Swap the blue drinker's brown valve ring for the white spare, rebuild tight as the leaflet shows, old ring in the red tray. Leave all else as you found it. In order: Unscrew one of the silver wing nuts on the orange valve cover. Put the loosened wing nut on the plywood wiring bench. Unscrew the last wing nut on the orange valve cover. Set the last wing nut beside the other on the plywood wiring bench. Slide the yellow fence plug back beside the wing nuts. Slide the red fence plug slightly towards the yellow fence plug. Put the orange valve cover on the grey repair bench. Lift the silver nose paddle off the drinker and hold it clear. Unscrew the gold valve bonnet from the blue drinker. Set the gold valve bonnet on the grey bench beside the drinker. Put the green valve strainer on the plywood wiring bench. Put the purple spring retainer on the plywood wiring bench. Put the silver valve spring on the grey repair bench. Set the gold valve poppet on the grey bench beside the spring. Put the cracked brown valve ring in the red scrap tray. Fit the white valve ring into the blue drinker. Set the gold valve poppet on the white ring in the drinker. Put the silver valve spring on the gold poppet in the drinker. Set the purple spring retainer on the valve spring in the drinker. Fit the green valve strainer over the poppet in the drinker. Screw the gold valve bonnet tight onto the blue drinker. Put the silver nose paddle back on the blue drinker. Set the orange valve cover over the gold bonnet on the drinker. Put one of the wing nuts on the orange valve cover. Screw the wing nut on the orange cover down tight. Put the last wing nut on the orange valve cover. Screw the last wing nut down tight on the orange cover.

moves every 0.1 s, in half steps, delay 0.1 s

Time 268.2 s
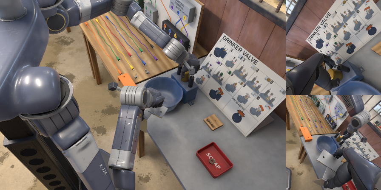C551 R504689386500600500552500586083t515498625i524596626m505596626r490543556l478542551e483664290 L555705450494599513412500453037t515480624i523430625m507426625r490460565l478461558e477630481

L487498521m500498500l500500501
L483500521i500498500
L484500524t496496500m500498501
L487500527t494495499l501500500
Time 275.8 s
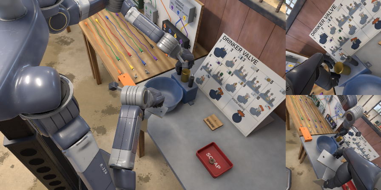C551 R504689387500600500552500586083t515498625i524596626m505596626r490543556l478542551e483664290 L547705458494599512412501453037t513476624i524423625m506426625r490460566l479461559e470630490

hold
Li499506500
L501500492t501501500i499507500
L509500484i499508500
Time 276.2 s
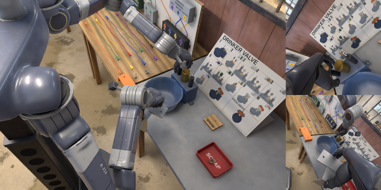C551 R504689387500600500552500586083t515498625i524596626m505596626r490543556l478542551e483664291 L546705458494599513412501452042t514480625i524421626m506426625r490460566l479461559e469630490

L514500476i500508499
L513500467i500508499
L511500461i501508499
L509500461i501510499
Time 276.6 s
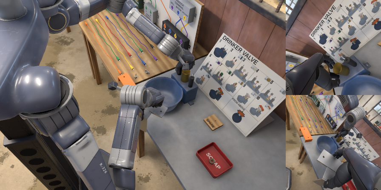C551 R504689387500600500552500586083t515498625i524596626m505596626r490543556l478542551e483664291 L549705456494599513412501452042t515481624i523422626m506426625r490460566l479461559e472630487

L507500462i501512498
L501500460i500511498e521500474
L507500477m501507499
L529500509i500499500m501510498
